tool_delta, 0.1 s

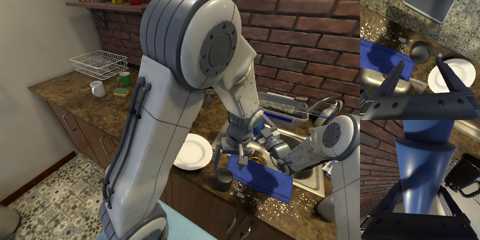R 321 451 555, -30 -13 95, -83 52 -19, 73. L 174 500 325, 0 100 0, -100 0 4, 80. Camera 621, 0 65 76, 100 0 0

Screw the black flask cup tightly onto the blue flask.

R499500500500500500490 L500500500
